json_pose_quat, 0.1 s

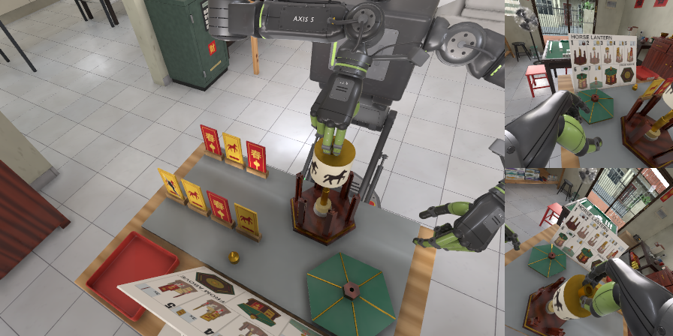R 442 61 293, 2 0 -100, 100 0 2, 15, tips 15 31 124, 23 62 125, 7 60 125, -10 42 56, -22 42 51. L 469 277 163, 0 -65 -76, -100 0 1, 34, tips 15 -13 124, 15 -80 125, 6 -44 74, -10 -40 66, -21 -39 60. Base. Camera 876 152 732, -53 -37 -76, -50 86 -8
{"right": {"position": [0.442, 0.061, 0.293], "rotation": [0.010, 0.708, 0.706, 0.008], "gripper": 0.015, "thumb": [0.015, 0.031, 0.124], "index": [0.023, 0.062, 0.125], "middle": [0.007, 0.060, 0.125], "ring": [-0.010, 0.042, 0.056], "little": [-0.022, 0.042, 0.051]}, "left": {"position": [0.469, 0.277, 0.163], "rotation": [0.246, 0.665, -0.662, 0.242], "gripper": 0.034, "thumb": [0.015, -0.013, 0.124], "index": [0.015, -0.080, 0.125], "middle": [0.006, -0.044, 0.074], "ring": [-0.010, -0.040, 0.066], "little": [-0.021, -0.039, 0.060]}, "base": [0.000, 0.000, 0.000]}

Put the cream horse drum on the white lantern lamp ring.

{"right": {"position": [0.442, 0.060, 0.261], "rotation": [0.008, 0.708, 0.707, 0.009], "gripper": 0.001, "thumb": [0.016, 0.047, 0.119], "index": [0.023, 0.054, 0.122], "middle": [0.006, 0.053, 0.122]}, "left": {"position": [0.469, 0.276, 0.163], "index": [0.016, -0.080, 0.125], "middle": [0.006, -0.044, 0.075]}}
